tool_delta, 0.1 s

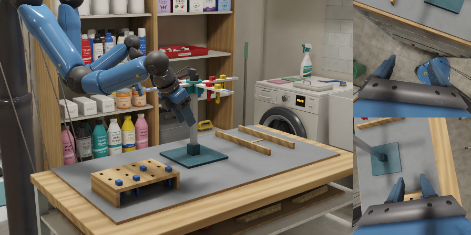R 29 393 1457, 40 87 30, 59 1 -81, 42. L -124 416 2038, 33 92 -21, -71 9 -70, 84. Base. Camera 612, 0 26 97, 100 0 0

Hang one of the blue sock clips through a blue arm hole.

R451511514500500500500 L500500500 B500500500
